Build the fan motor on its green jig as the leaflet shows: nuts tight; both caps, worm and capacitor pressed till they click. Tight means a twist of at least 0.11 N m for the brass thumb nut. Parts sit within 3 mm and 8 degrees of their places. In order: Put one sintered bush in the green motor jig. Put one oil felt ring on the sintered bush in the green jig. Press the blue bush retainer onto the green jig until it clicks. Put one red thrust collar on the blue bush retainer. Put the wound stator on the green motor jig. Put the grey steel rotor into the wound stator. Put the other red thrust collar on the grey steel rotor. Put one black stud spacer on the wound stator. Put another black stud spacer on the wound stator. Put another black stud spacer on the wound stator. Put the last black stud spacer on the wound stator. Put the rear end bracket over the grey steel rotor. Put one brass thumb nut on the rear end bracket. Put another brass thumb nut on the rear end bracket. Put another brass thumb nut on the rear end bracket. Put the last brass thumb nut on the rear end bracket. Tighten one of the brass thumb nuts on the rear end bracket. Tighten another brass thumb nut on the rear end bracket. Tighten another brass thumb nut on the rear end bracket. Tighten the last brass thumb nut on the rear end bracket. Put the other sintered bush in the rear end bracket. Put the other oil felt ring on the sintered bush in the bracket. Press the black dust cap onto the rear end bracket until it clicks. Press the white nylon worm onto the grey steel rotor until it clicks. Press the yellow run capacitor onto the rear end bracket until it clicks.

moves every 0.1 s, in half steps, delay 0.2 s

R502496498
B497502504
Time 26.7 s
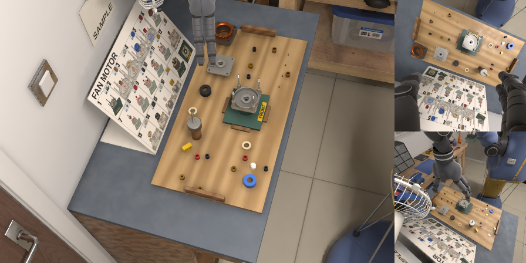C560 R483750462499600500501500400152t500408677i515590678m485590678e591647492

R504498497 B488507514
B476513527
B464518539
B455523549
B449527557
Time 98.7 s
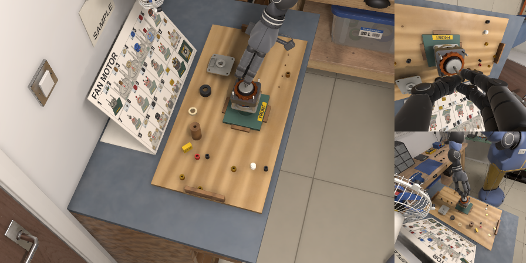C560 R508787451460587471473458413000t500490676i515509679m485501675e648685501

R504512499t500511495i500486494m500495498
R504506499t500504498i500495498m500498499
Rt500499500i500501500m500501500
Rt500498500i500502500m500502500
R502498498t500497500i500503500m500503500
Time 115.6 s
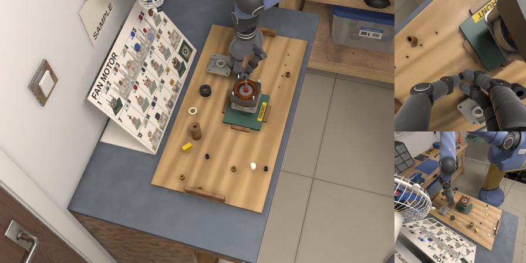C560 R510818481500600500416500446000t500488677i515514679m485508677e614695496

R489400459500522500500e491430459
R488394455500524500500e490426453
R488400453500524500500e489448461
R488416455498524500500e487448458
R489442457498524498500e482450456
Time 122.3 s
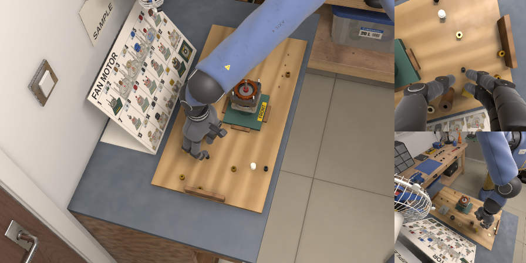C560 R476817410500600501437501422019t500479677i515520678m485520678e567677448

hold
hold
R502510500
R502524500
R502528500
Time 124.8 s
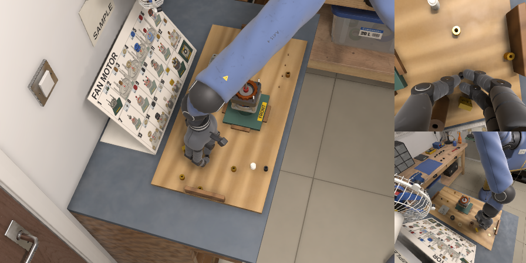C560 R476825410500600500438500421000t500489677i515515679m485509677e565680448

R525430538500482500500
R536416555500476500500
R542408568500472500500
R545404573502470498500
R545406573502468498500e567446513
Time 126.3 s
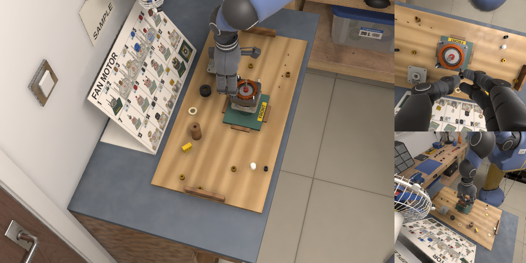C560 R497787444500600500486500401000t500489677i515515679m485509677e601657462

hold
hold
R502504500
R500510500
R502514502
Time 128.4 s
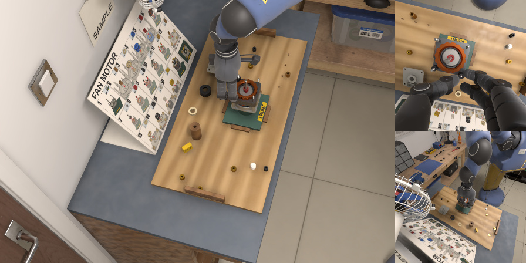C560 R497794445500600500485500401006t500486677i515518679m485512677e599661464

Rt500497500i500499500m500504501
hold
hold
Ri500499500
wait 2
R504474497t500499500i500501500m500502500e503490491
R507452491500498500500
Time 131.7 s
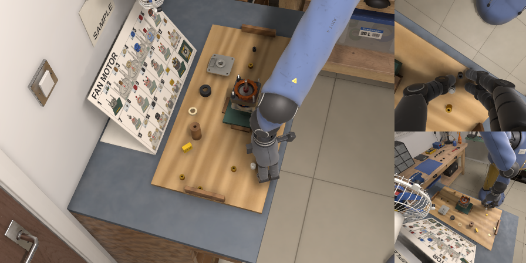C560 R518826396499600500522500402019t500479676i515520678m485520678e580671457

hold
Rt500504500i500495500m500495500
hold
Rt500504500i500495500m500494500
Rt500504500i500494500m500494500
Rt500504500i500495500m500494500
Rt500504500i500494500m500494500
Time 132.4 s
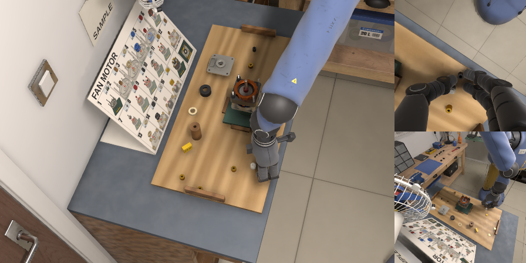C560 R518826396499600500522500402008t500484676i515514678m485514678e580671457

Rt500501500i500498499m500498499
Rt500503499i500496498m500498499
Rt500504498m500499499
Rt500505498i500495498m500498499
R504494497
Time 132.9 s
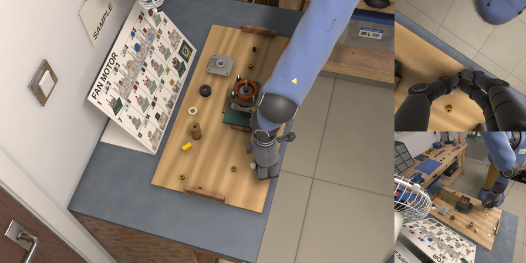C560 R518826396499600500522500402003t500485677i515512679m485509678e580671457

R504482497
R502468500500498500500
R501452506500496500500
R501440516500492500500
R497432539500482500500e547470514
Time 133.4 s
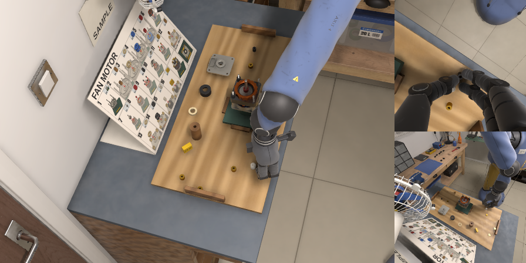C560 R518820397499600500523500403001t500486676i515512678m485508677e584668458

R492430562500474498500e556468517
R489428579500468500500
R486426586502464500500
R486424586502462500500
R486424584502462500500e548494528
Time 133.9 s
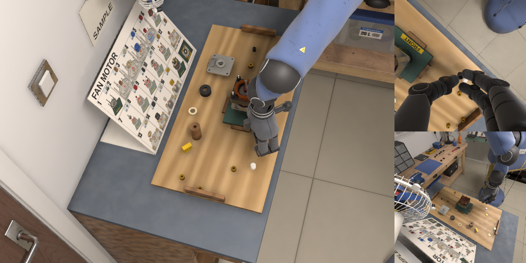C560 R517804411499600499543500410001t500486676i515512679m485508677e600659463

R489432579502464500500e538502530
R490444571502468500500
R492458558502476500500
R495476543502480500500
R497496529502486500500
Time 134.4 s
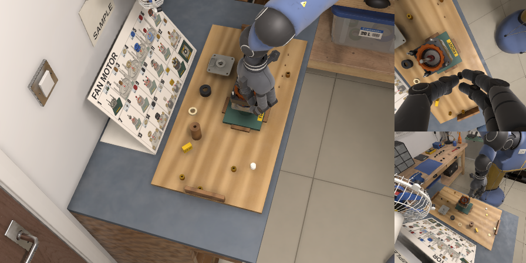C560 R513787432499600499569500428001t500486676i515512679m485507677e612656468

R499510516502492500500
R501508508
hold
hold
R504496497
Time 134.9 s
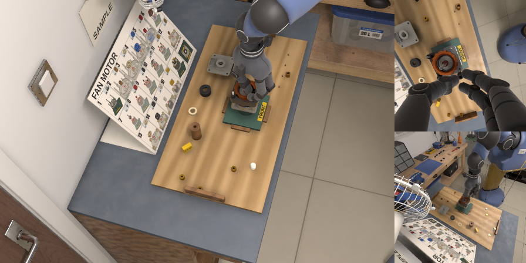C560 R512787438500600500575500434001t500486676i515512679m485507677e612656468

hold
hold
hold
R502498498
hold
hold
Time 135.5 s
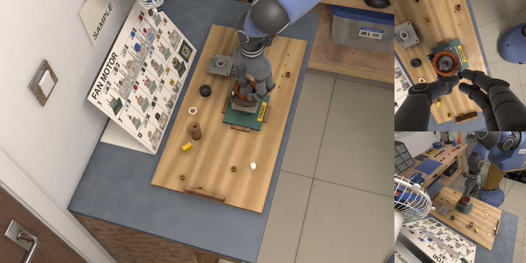C560 R512787438500600500575500434001t500486676i515512679m485507677e612656467

hold
R504504499
R504510499
R504514499
R502514498
R502512498
R504510497
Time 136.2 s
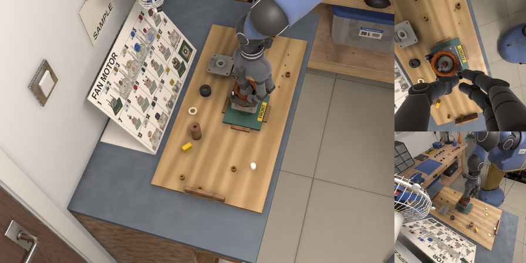C560 R512790438500600500575500434001t500486676i515512679m485507677e611657468

R504504499
hold
hold
hold
hold
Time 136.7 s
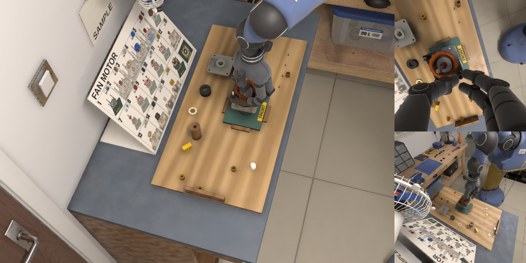C560 R512792438500600500575500434001t500486676i515512679m485507677e610658469

R502506498
R504512499t500502499i500496499
R504510499t500501500i500499500
Rt500499500i500501500m500501500
Rt500498500i500502500m500503500
Rt500497499i500503499m500504500
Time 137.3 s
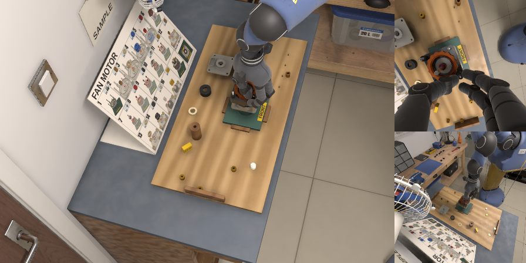C560 R512795438500600500575500434002t500485677i515513679m485508677e609659469

Rt500496499i500504499m500505500
Rt500495500i500505500m500507501
Rt500497501i500503500m500507501
hold
hold
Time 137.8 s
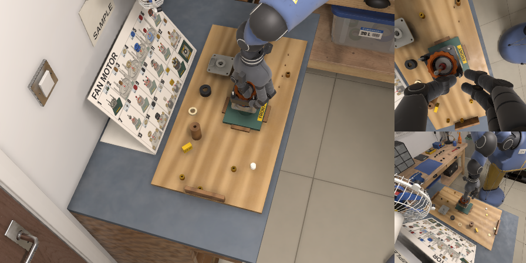C560 R512795438500600500575500434015t500480676i515518678m485515677e609659469

R502472500t500499500i500502500m500503500
R502448502
R504430510
R506430521500498500500e525490502
R505450550500494500500e522512523
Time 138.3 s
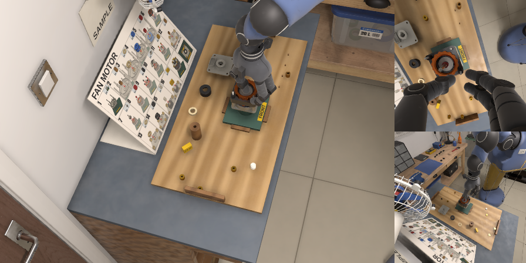C560 R513784440499600500575501434019t500479677i515520678m485520678e613656468

R505480578500490500500e517518528
R507514598502488500500e511520527
R506536605502488500500e502524526
R508554604502490500500
R507560602502490500500
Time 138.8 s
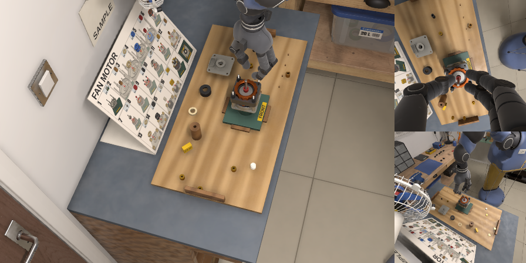C560 R514784460499600499581500441019t500479677i515520678m485520678e619659474

R507564600502488500500
R509568598502488502500
R509568598502490502500
R509568598502490502500
R507562590502490502500
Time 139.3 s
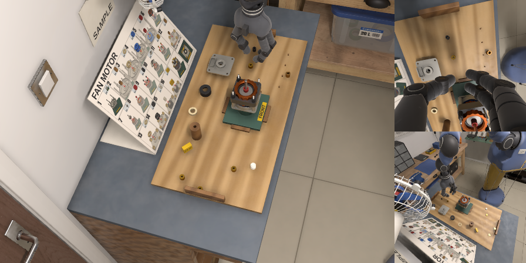C560 R515802487500600499586500449019t500479677i515520678m485520678e618668482

R507556578502492502500
R506544556502494502500
R504536538502496502500
R504528522
R504522511
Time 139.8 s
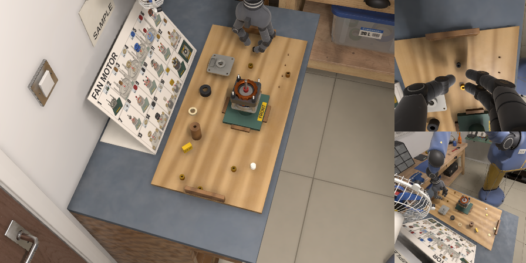C560 R516816505499600500589500455019t500479677i515520678m485520678e616676487

R503512504500498500500
hold
hold
hold
hold
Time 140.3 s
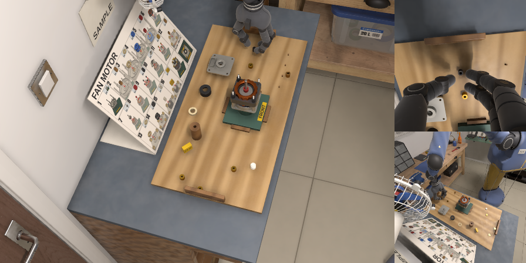C560 R517820507500600500590500456019t500479677i515520678m485520678e615678488

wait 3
R504508499
R504520499
R504526499
R502522500
R502512498
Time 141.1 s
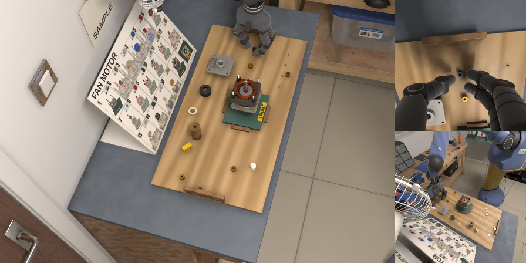C560 R517824507500600500590500456019t500479677i515520678m485520678e614681489

hold
hold
hold
Rt500504500i500495500m500497500
Rt500505500m500496500
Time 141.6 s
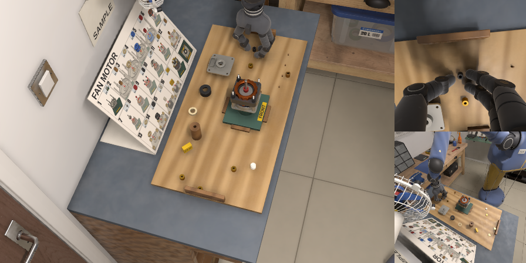C560 R517826507499600500590500456019t500479677i515520678m485520678e613682489

Rt500505500i500494500m500496500
Rt500505500i500494500m500496500
Rt500505500i500494500m500496500
Rt500505500i500494500m500496500
Rt500500499i500499499m500496500
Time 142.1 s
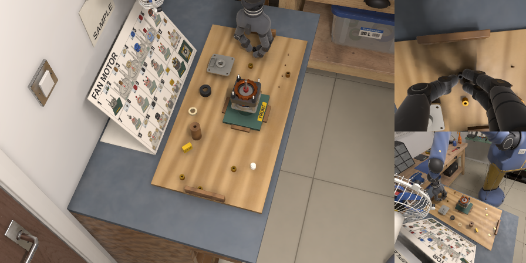C560 R517826507499600500590500456006t500485677i515513679m485515678e613682489

Rt500499499m500496500
Rm500496500
Rm500495500
Rt500503499i500497499m500500499
Rt500505499i500496499m500500499
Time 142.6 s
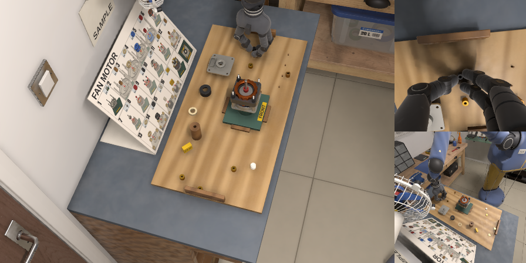C560 R517826507499600500590500456003t500485676i515513678m485508678e613682489

hold
Ri500496499
R502494498i500495498
R503480495i500494498m500499500
R504466489
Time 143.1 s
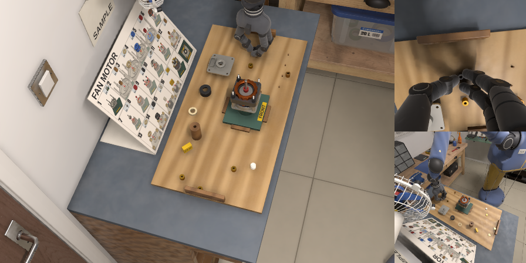C560 R517825507499600500590500456002t500487676i515513679m485508677e613682489

R505448469500498500500
R505436444500494500500
R505426422502490500500e507454470
R504422408500490500500e506452466
R505418402500490500500
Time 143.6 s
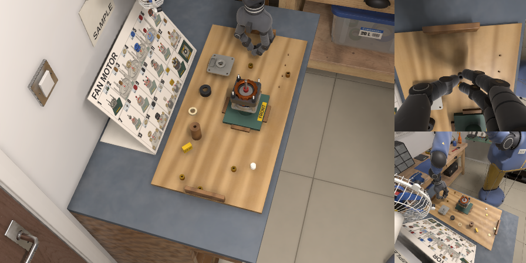C560 R517810494499600501592501461001t500487676i515513678m485508677e617672484

R505418402498490498500
R505418402498488498500
R505420402498488498500
R508428403498490498500
R507440410498490500500
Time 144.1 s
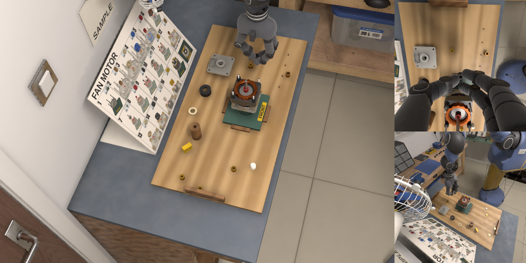C560 R517791470499600501595501469001t500487676i515513678m485508677e622658475

R504466426498492500500
R503492445498494498500
R503514469
R502520486
R504512497
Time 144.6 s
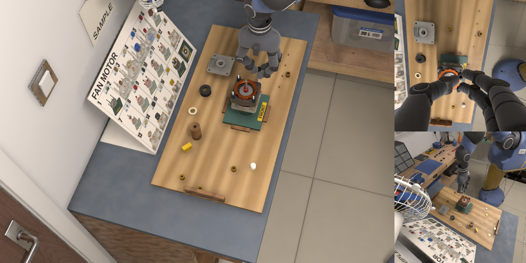C560 R518785453499600500597501475001t500487676i515513678m485508677e621654470

hold
hold
hold
R502504498
R502512498
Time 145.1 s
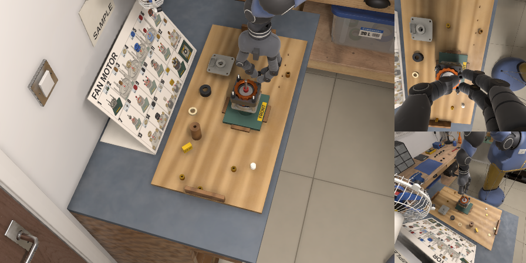C560 R518787453499600500597500475001t500487676i515513678m485508677e620655471

R502516498
R504514497
R504512497
R504508499
R502504500
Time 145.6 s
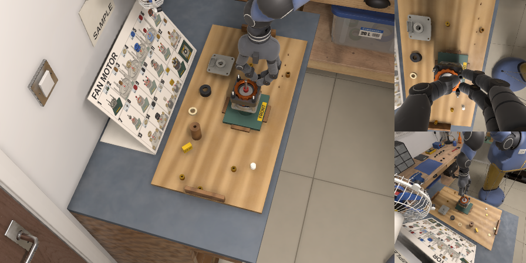C560 R518791452500600500597500475001t500487676i515513678m485508677e619658472

hold
hold
R504496497
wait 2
R504506499
R504512499t500502499i500496499
